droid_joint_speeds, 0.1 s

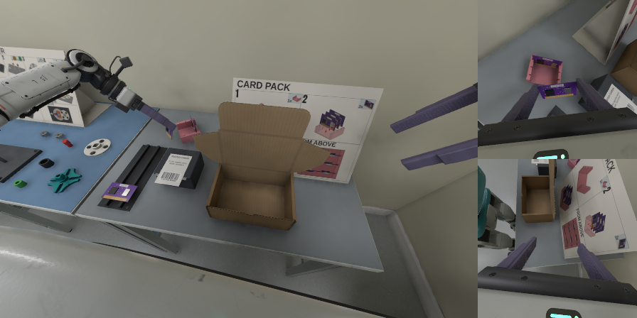R joints 70 66 -40 101 -69 99 -40, 438 -270 252, 9 53 -85, 98 -18 0, 100. L joints 79 63 -80 66 -61 74 -38, 563 376 100, 22 -54 -81, -62 -72 31, 91. Torso joints 380. Base. Camera 144 15 483, 62 13 -78, 20 -98 0

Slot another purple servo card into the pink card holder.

[0.00, 0.00, 0.00, 0.01, 0.00, 0.00, 0.00, 0.22, -0.52, 0.08, 0.39, 0.08, 0.60, -0.71, -1.17, 0.35, 0.002, 0.000, 0.000, 0.00]
